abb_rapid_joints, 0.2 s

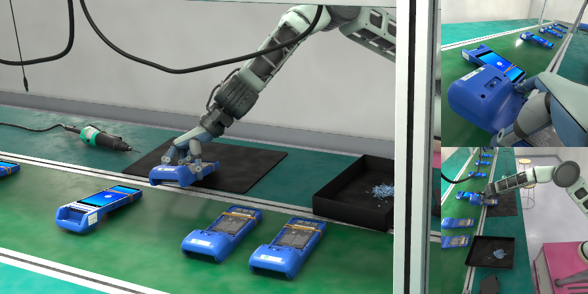R joints -47 51 33 70 -76 34 112, 677 741 802, -10 51 -85, 98 21 2, 73, tips 13 -2 106, 19 85 106, 6 83 106, -8 36 47, -18 35 43. Camera -225 2007 1496, 49 -78 -38, -86 -50 -8
MoveAbsJ [-46.7,51.0,32.7,70.0,-75.8,33.6,112.1], vmax, fine, tool0;
g_MoveTo 73.4;
Set_thumb [12.9,-1.6,105.5];
Set_index [19.0,85.5,105.5];
Set_middle [5.7,83.4,106.3];
Set_ring [-8.1,35.6,47.4];
Set_little [-18.3,34.9,42.7];

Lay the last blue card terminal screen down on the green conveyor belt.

MoveAbsJ [-51.5,54.7,32.9,62.6,-74.4,37.1,109.4], vmax, fine, tool0;
g_MoveTo 58.4;
Set_thumb [15.2,32.7,104.5];
Set_index [17.6,61.7,108.5];
Set_middle [5.8,65.3,105.2];
Set_ring [-8.2,34.8,48.0];
Set_little [-18.0,35.0,42.6];
